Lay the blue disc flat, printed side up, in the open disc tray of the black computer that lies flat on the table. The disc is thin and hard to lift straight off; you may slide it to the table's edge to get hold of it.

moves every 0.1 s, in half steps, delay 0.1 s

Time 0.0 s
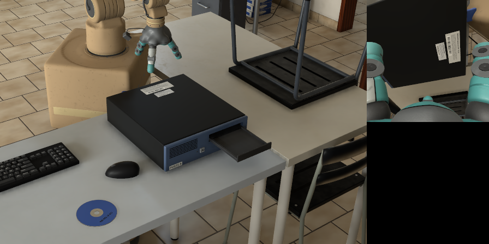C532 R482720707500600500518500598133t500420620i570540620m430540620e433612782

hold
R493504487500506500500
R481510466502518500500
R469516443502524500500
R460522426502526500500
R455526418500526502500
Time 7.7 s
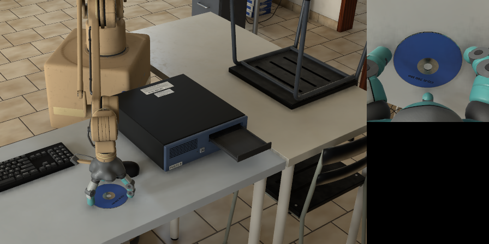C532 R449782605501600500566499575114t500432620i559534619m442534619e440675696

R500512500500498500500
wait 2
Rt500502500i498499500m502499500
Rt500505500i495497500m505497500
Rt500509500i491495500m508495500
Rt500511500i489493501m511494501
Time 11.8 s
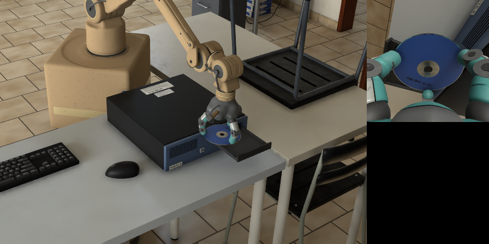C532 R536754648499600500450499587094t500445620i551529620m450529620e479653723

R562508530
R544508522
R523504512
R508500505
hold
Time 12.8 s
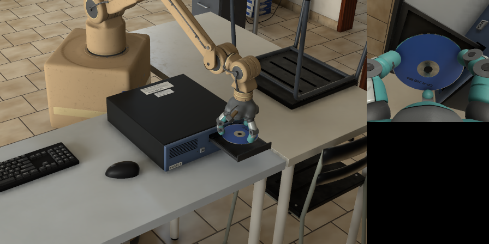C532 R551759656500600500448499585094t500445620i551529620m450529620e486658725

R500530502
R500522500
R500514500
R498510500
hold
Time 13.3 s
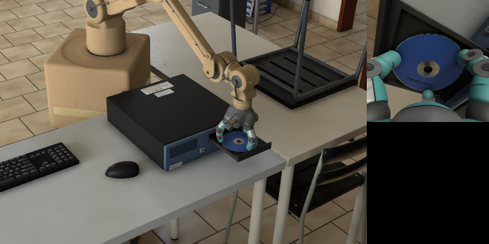C532 R551766656500600501448499585094t500445620i551529620m450529620e488662724

R500502500
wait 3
Rt500507499i489494499m511494499
Rt500501500i495497500m504498500
Rt500496500i500500499m499500500
Rt500495500i501500500m499501500
Rt500495500
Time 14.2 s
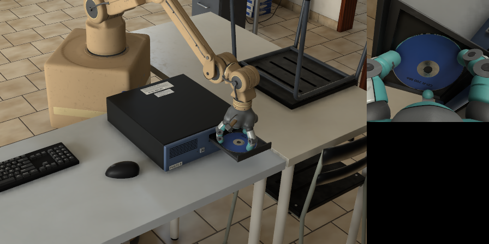C532 R551767656500600501448499585094t500444620i551529620m450529620e488663723

R500500500t500495500
Rt500495500
Rt500494500
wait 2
R500480498t500491499i502501500m497502500
R502456498t500486499i505503500m494503500
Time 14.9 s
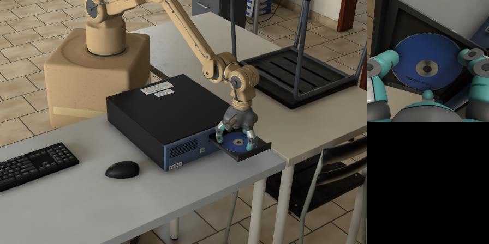C532 R551767657500600500448499585097t500442620i552530620m449529620e488662724

R502430498t500485498i508505500m492505500
R503416494t500491500i510506500m490506500
R507412487t500493500i510506499m490506499
R512418481t500493501i510506500m490506500
R512436483t500497501i508504499
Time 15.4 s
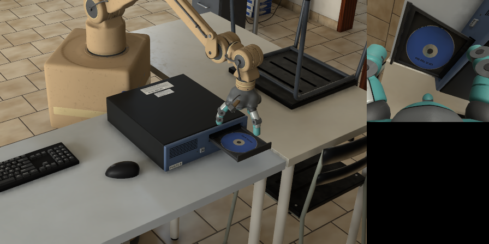C532 R552748655500600501448499585125t500425619i562536620m438536620e485654727

R509456487t500497500
R505478492m499500500
hold
R500498500
hold
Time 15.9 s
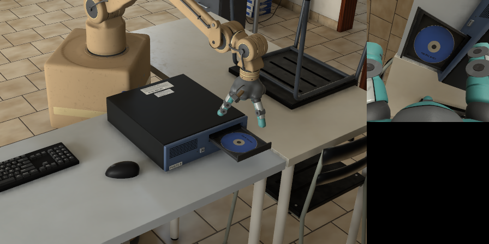C532 R554738652500600501448499585133t500420619i567539621m430540620e484653727

hold
hold
hold
hold
hold
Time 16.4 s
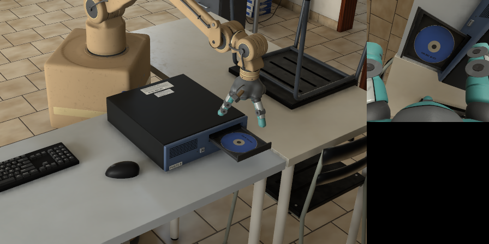C532 R554738652500600501448499585133t500420619i567539621m430540620e484653727

done
